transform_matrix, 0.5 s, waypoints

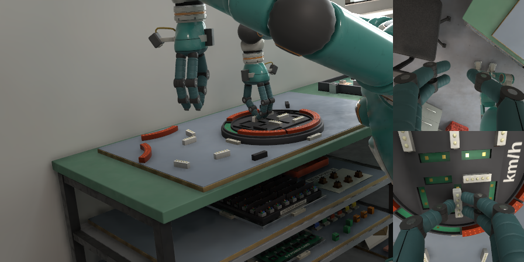R 465 -173 73, -5 4 -100, -85 52 6, 6, tips 0 -12 145, 12 11 146, -12 11 146. L 450 345 239, 1 5 -100, 0 -100 -5, 24, tips 0 21 145, 12 -20 146, -12 -20 146. Base. Camera 85 1278 463, 35 -89 -27, -94 -34 -9
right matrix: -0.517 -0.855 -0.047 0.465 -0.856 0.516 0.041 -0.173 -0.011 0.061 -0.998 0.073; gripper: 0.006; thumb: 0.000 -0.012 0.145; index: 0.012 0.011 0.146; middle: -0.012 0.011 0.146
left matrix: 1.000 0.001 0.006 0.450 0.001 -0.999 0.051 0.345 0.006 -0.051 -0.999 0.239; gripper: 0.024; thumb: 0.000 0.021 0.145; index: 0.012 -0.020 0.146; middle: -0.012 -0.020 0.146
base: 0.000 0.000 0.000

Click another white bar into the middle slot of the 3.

right matrix: -0.521 -0.851 -0.057 0.463 -0.853 0.521 0.027 -0.173 0.007 0.063 -0.998 0.065; gripper: 0.000; thumb: 0.000 0.002 0.138; index: 0.012 -0.001 0.141; middle: -0.012 0.000 0.141
left gripper: 0.023
